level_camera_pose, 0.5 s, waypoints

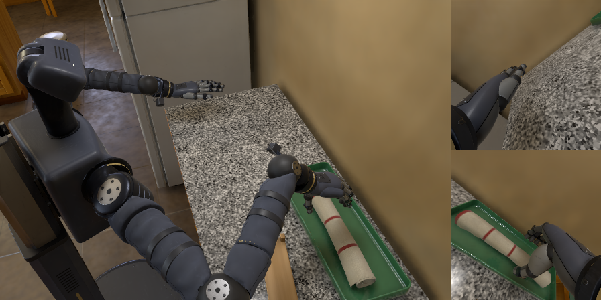R 193 793 671, 11 99 4, 94 -11 33, 71, tips 15 4 124, 21 90 125, 4 90 125, -12 90 121, -28 92 108. L -155 862 1233, 44 89 10, -87 45 -21, 29, tips 55 -104 75, 27 -143 97, 4 -153 102, -17 -145 97, -40 -123 85. Base. Camera 1723, -5 66 75, 100 8 0
R548698418511599504594489533071t500500500i500500500m500500500r500500500l500500500 L461715558544589510413545479029t500500500i500500500m500500500r500500500l500500500 B500500500

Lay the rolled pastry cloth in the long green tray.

R541692416508600503594492533071m500501500 L461715558544589510413545479030r500499500
